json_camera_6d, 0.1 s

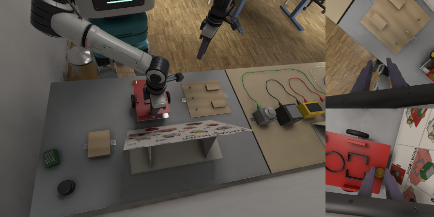R -39 6 703, -10 46 88, 24 87 -43, 25. L 191 -270 791, -10 46 88, -50 75 -44, 38. Base. Camera 736, 10 -46 -88
{"right": {"position": [-0.039, 0.006, 0.703], "rotation": [0.966, -0.168, 0.197, 0.239, 0.869, -0.432], "gripper": 0.025}, "left": {"position": [0.191, -0.270, 0.791], "rotation": [0.862, 0.481, -0.158, -0.497, 0.745, -0.444], "gripper": 0.038}, "base": [0.000, 0.000, 0.000]}

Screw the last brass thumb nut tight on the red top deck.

{"right": {"position": [-0.039, 0.006, 0.703], "rotation": [0.985, -0.086, 0.150, 0.145, 0.884, -0.444], "gripper": 0.000}, "left": {"position": [0.191, -0.270, 0.791], "rotation": [0.862, 0.481, -0.158, -0.497, 0.745, -0.444], "gripper": 0.038}, "base": [0.000, 0.000, 0.000]}
